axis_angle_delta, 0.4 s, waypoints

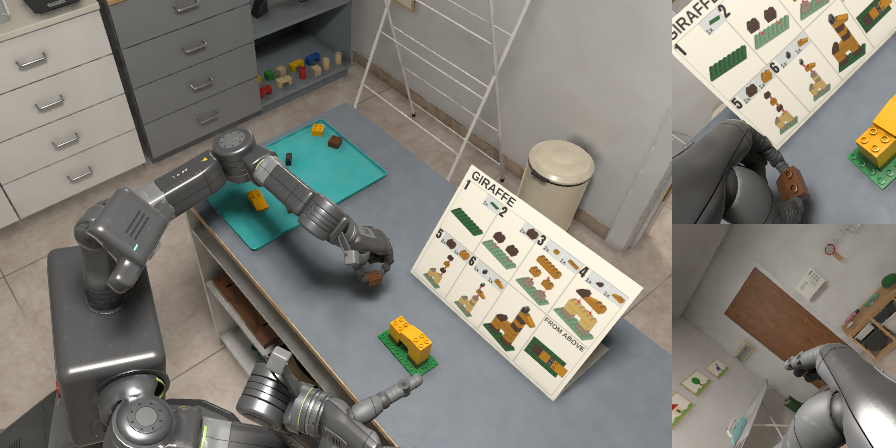R 451 -446 424, 99 -11 6, -12 -99 10, 96, tips 15 -12 123, 21 106 124, 4 106 125, -13 107 122, -28 104 102. L 580 3 114, 0 -9 -100, -100 -4 0, 15, tips 15 -26 124, 15 -67 125, 7 -44 63, -10 -43 56, -22 -42 51. Base. Camera 220 -716 1174, 24 62 -75, 94 -35 0

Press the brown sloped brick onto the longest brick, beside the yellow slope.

right position: 0.0 -0.1 0.0; rotation: -0.39 0.33 0.86 0.1; thumb: 0.0 0.0 0.0
left position: 1.4 -9.0 -0.9; rotation: 0.00 -0.01 1.00 10.9; gripper: 0.0; thumb: 0.1 -1.3 -0.3; index: 0.2 1.3 -0.3; middle: 0.0 0.0 0.0; ring: 0.0 0.0 0.0; little: 0.1 0.1 0.1
base: 0.0 0.0 0.0
